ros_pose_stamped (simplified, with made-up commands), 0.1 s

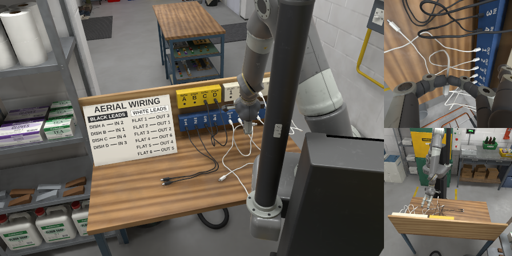R 479 222 202, 37 2 -93, 91 19 36, 0, tips 0 -14 159, 30 115 165, 0 9 161, -30 116 164. Base. Camera -557 218 944, 78 18 -59, 20 -98 -4
pose: {position: {x: 0.4795, y: 0.2217, z: 0.2018}, orientation: {x: 0.623, y: 0.760, z: 0.127, w: 0.137}}
gripper: {position: 0.0000}
thumb: {thumb_x: 0.0000, thumb_y: -0.0143, thumb_z: 0.1585}
index: {index_x: 0.0303, index_y: 0.1149, index_z: 0.1647}
middle: {middle_x: 0.0000, middle_y: 0.0086, middle_z: 0.1613}
ring: {ring_x: -0.0303, ring_y: 0.1160, ring_z: 0.1640}
base: {forward: 0.0000, left: 0.0000, turn_left: 0.000}

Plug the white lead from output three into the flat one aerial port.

pose: {position: {x: 0.4830, y: 0.2237, z: 0.2024}, orientation: {x: 0.564, y: 0.799, z: 0.156, w: 0.140}}
thumb: {thumb_x: 0.0000, thumb_y: -0.0102, thumb_z: 0.1564}
index: {index_x: 0.0303, index_y: 0.1145, index_z: 0.1653}
middle: {middle_x: 0.0000, middle_y: 0.0022, middle_z: 0.1578}
ring: {ring_x: -0.0303, ring_y: 0.1153, ring_z: 0.1641}
